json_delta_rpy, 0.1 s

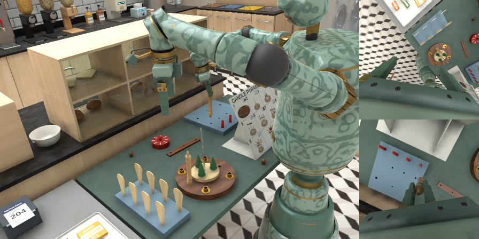R 397 -366 221, -25 0 -97, 1 100 -1, 21. L 507 266 480, 0 0 -100, 0 -100 0, 110. Base. Camera 374 1057 853, 12 -87 -48, -99 -9 -7

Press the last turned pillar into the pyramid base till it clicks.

{"right": {"position": {"x": 0.6, "y": 24.5, "z": -0.7}, "rotation": {"roll": 0.1, "pitch": 0.1, "yaw": 1.1}, "grip": 0.00}}
